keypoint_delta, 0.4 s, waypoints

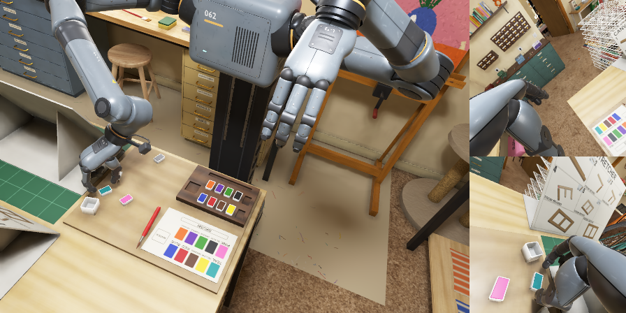R -255 695 559, 1 100 0, -87 1 -49, 22, tips 16 19 124, 26 73 125, 6 44 75, -13 40 67. L 122 288 396, 0 100 0, 43 0 90, 96, tips 17 13 122, 29 -106 123, 6 -107 125, -18 -107 121. Camera 742, 10 70 71, 99 -14 0

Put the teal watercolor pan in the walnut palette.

R500518500504500503496500498t500500499i500500500m500500500r500500500 L500500500
